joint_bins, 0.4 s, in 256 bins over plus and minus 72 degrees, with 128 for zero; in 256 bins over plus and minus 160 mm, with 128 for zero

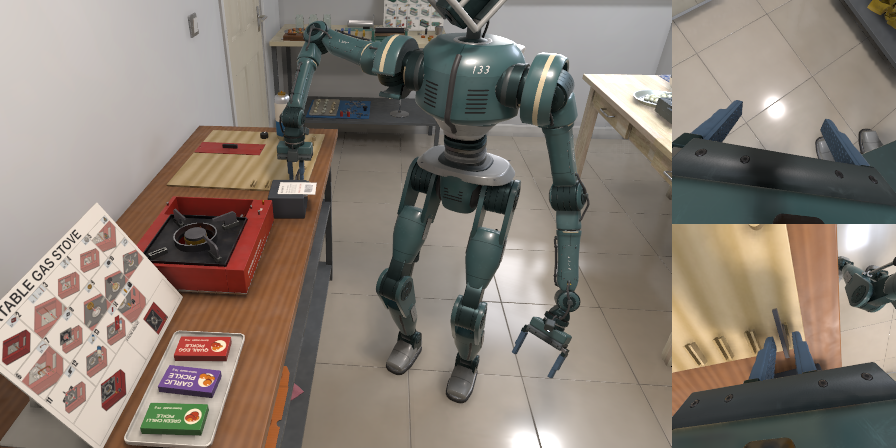R joints 59 108 -101 120 76 -51 -9, 207 -483 843, 0 0 -100, -43 90 0, 24. L joints -11 18 -1 34 -64 25 -123, 224 370 468, 51 -17 -84, -35 -94 -2, 110. Torso joints 432. Base. Camera 1427 452 1618, -71 -46 -53, -53 85 -1

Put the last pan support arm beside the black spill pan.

128 128 128 128 128 128 128 0 128 128 128 128 128 128 128 255 128 128 128 128
